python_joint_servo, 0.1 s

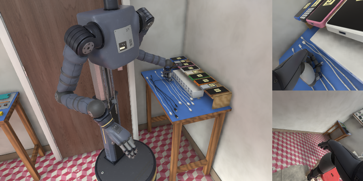R joints -28 13 17 131 29 -70 -14, 340 -300 179, 0 0 -100, 99 17 0, 96, tips 15 -12 123, 21 106 124, 4 106 125, -13 107 122, -28 104 102. L joints -38 14 40 88 4 -64 97, 63 595 -1, 14 -8 -99, 57 -81 14, 0, tips 18 -35 106, 19 -54 107, 7 -45 62, -10 -43 56, -22 -42 51. Torso joints 897. Base. Camera 752 -673 830, -55 64 -54, 78 62 -5
right.servo_j([-0.483, 0.230, 0.296, 2.293, 0.498, -1.230, -0.243])
right.gripper.move(0.096)
right.move_thumb(0.015, -0.012, 0.123)
right.move_index(0.021, 0.106, 0.124)
right.move_middle(0.004, 0.106, 0.125)
right.move_ring(-0.013, 0.107, 0.122)
right.move_little(-0.028, 0.104, 0.102)
left.servo_j([-0.664, 0.240, 0.698, 1.534, 0.070, -1.109, 1.688])
left.gripper.move(0.000)
left.move_thumb(0.018, -0.035, 0.106)
left.move_index(0.019, -0.054, 0.107)
left.move_middle(0.007, -0.045, 0.062)
left.move_ring(-0.010, -0.043, 0.056)
left.move_little(-0.022, -0.042, 0.051)
torso.move(0.897)
base.move(0.000, 0.000, 0.000)

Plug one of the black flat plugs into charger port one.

left.gripper.move(0.001)
left.move_thumb(0.018, -0.033, 0.106)
left.move_index(0.019, -0.055, 0.107)
